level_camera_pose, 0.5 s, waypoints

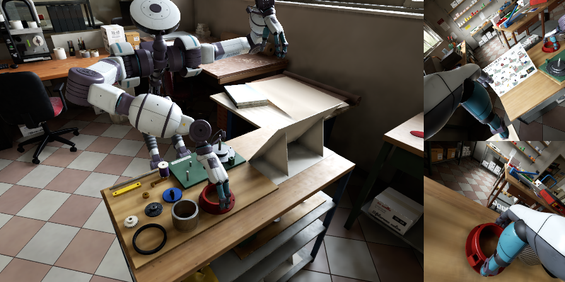R 22 696 667, 1 100 -2, 40 -2 -91, 109, tips 22 -8 153, 30 121 155, 6 121 154. L 306 322 1308, 0 100 0, -49 0 87, 119, tips 21 14 152, 30 -130 154, 6 -130 154. Base. Camera 746, 0 56 83, 100 0 0
R505674417501600498540498409109t500500500i500500500m500500500 L576581577500600500451500587119t500500500i500500500m500500500 B500500500

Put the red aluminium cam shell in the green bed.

R506658417501600498543498410094t501531503i500481502m500488500
